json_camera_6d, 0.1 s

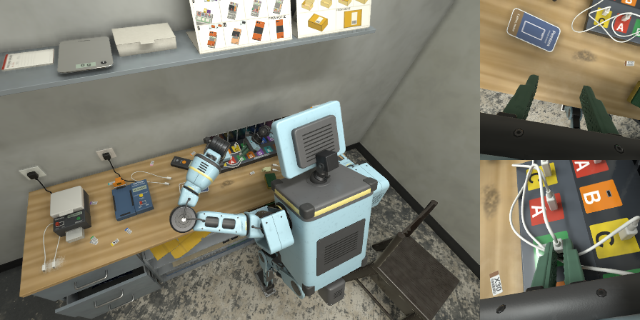R 12 -39 1533, -67 65 36, -41 -73 55, 10. L -119 32 1152, -17 41 90, 91 -29 31, 56. Base. Camera 2036, 6 -62 -78
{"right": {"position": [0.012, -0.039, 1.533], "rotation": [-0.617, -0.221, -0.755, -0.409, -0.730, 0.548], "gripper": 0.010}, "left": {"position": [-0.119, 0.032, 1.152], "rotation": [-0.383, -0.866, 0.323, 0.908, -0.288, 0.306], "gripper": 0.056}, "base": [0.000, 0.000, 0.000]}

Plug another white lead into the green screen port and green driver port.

{"right": {"position": [0.011, -0.039, 1.533], "rotation": [-0.649, -0.198, -0.734, -0.407, -0.724, 0.556], "gripper": 0.000}, "left": {"position": [-0.122, 0.030, 1.155], "rotation": [-0.384, -0.864, 0.325, 0.908, -0.289, 0.305], "gripper": 0.056}, "base": [0.000, 0.000, 0.000]}
